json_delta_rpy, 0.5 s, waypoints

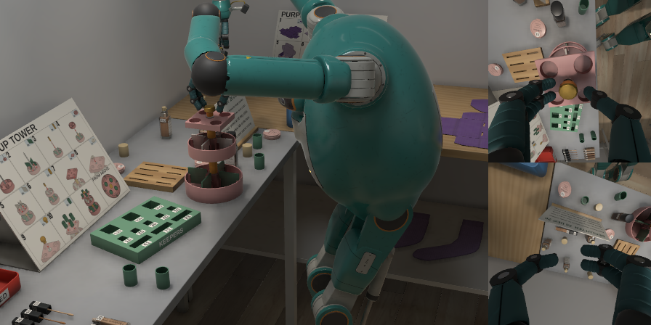R 342 -335 307, -1 0 -100, 5 100 0, 30, tips 0 -24 130, 12 23 131, -12 23 131. L 376 18 253, 2 0 -100, -83 56 -1, 42, tips 0 30 145, 12 -29 146, -12 -29 147. Base. Camera 293 1791 914, 0 -91 -42, -100 2 -4

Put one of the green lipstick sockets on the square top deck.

{"right": {"position": {"x": 0.1, "y": 0.0, "z": -0.4}, "grip": 0.23, "thumb": {"thumb_x": 0.0, "thumb_y": 0.1, "thumb_z": 0.3}, "index": {"index_x": 0.0, "index_y": -0.4, "index_z": 0.3}, "middle": {"middle_x": 0.0, "middle_y": -0.2, "middle_z": 0.2}}, "left": {"position": {"x": -13.5, "y": -27.0, "z": 34.3}, "rotation": {"roll": 0.0, "pitch": 0.4, "yaw": 0.7}, "grip": 0.34, "thumb": {"thumb_x": 0.0, "thumb_y": 0.8, "thumb_z": -0.1}, "index": {"index_x": 0.0, "index_y": -0.8, "index_z": -0.1}, "middle": {"middle_x": 0.0, "middle_y": -0.1, "middle_z": 0.0}}, "base": {"forward": 0.1, "left": 0.1, "turn_left": 0.0}}
